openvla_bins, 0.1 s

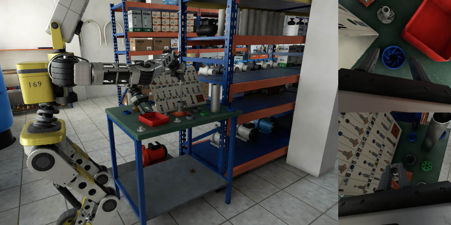R 73 -204 1330, 35 47 81, 88 13 -46, 15. L -133 -5 1381, 53 85 -4, -50 27 -82, 68. Base. Camera 426, -2 -95 -30

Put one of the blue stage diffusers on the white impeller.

128 132 130 128 128 128 21 128 128 128 128 128 128 111 128 128 128
